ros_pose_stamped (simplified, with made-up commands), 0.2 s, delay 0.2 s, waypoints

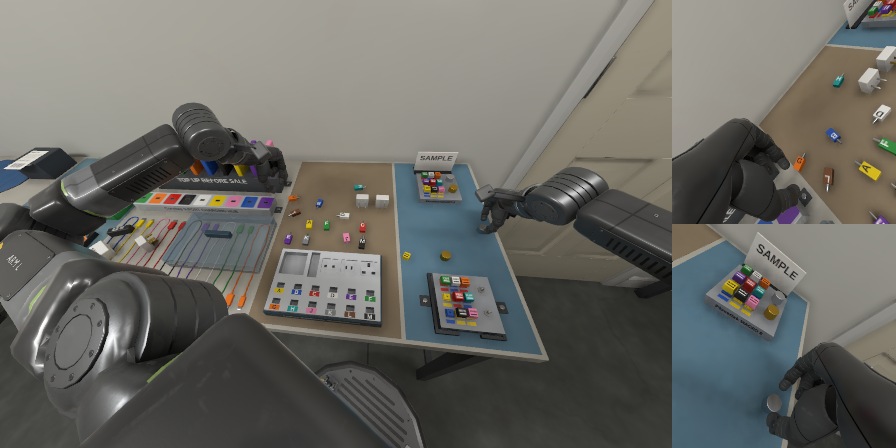R 612 -12 32, -1 0 -100, 92 40 -1, 16, tips 15 25 124, 15 69 126, 6 44 74, -10 40 66, -21 39 60. L 359 463 123, 0 0 -100, -98 -20 0, 10, tips 15 -29 124, 15 -65 125, 7 -43 74, -10 -40 66, -21 -39 60. Base. Head 37 46. Camera 112 51 500, 47 42 -78, 60 -80 -7
right_pose: {position: {x: 0.6115, y: -0.0124, z: 0.0322}, orientation: {x: -0.547, y: -0.837, z: 0.003, w: 0.002}}
right_gripper: {position: 0.0160}
right_thumb: {thumb_x: 0.0146, thumb_y: 0.0252, thumb_z: 0.1243}
right_index: {index_x: 0.0153, index_y: 0.0687, index_z: 0.1256}
right_middle: {middle_x: 0.0060, middle_y: 0.0437, middle_z: 0.0740}
right_ring: {ring_x: -0.0101, ring_y: 0.0403, ring_z: 0.0660}
right_little: {little_x: -0.0210, little_y: 0.0390, little_z: 0.0599}
left_pose: {position: {x: 0.3595, y: 0.4632, z: 0.1230}, orientation: {x: -0.774, y: 0.633, z: -0.001, w: 0.001}}
left_gripper: {position: 0.0097}
left_thumb: {thumb_x: 0.0150, thumb_y: -0.0293, thumb_z: 0.1240}
left_index: {index_x: 0.0152, index_y: -0.0645, index_z: 0.1250}
left_middle: {middle_x: 0.0067, middle_y: -0.0434, middle_z: 0.0737}
left_ring: {ring_x: -0.0101, ring_y: -0.0402, ring_z: 0.0663}
left_little: {little_x: -0.0211, little_y: -0.0391, little_z: 0.0597}
base: {forward: 0.0000, left: 0.0000, turn_left: 0.000}
head: {pan: 0.650, tilt: 0.799}

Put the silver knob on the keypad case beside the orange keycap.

right_pose: {position: {x: 0.6122, y: -0.0123, z: 0.0184}, orientation: {x: -0.547, y: -0.837, z: 0.001, w: 0.001}}
right_gripper: {position: 0.0158}
right_thumb: {thumb_x: 0.0148, thumb_y: 0.0251, thumb_z: 0.1243}
right_index: {index_x: 0.0147, index_y: 0.0680, index_z: 0.1256}
right_middle: {middle_x: 0.0057, middle_y: 0.0434, middle_z: 0.0741}
right_ring: {ring_x: -0.0100, ring_y: 0.0404, ring_z: 0.0657}
right_little: {little_x: -0.0215, little_y: 0.0393, little_z: 0.0596}
left_pose: {position: {x: 0.3597, y: 0.4631, z: 0.1228}, orientation: {x: -0.770, y: 0.638, z: 0.000, w: -0.002}}
left_thumb: {thumb_x: 0.0148, thumb_y: -0.0292, thumb_z: 0.1240}
left_index: {index_x: 0.0149, index_y: -0.0652, index_z: 0.1259}
left_middle: {middle_x: 0.0066, middle_y: -0.0436, middle_z: 0.0734}
left_ring: {ring_x: -0.0102, ring_y: -0.0402, ring_z: 0.0657}
left_little: {little_x: -0.0216, little_y: -0.0389, little_z: 0.0598}
base: {forward: 0.0002, left: 0.0000, turn_left: 0.000}
